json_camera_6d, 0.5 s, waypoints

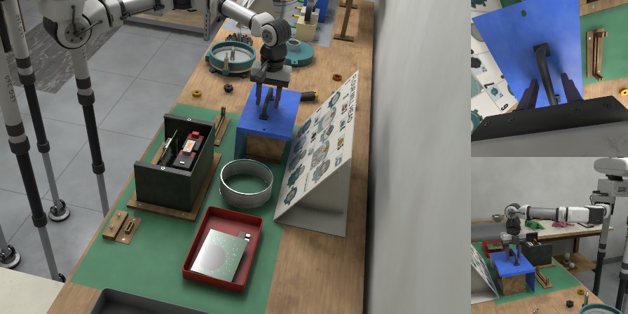R 96 -165 1471, -6 77 64, -97 -19 14, 45. Base. Camera 967, 7 -77 -64
{"arm": {"position": [0.096, -0.165, 1.471], "rotation": [-0.226, 0.611, -0.759, -0.972, -0.191, 0.136], "gripper": 0.045}, "base": [0.000, 0.000, 0.000]}

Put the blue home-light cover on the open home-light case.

{"arm": {"position": [0.096, -0.165, 1.471], "rotation": [-0.226, 0.611, -0.759, -0.972, -0.190, 0.137], "gripper": 0.008}, "base": [0.000, 0.000, 0.000]}
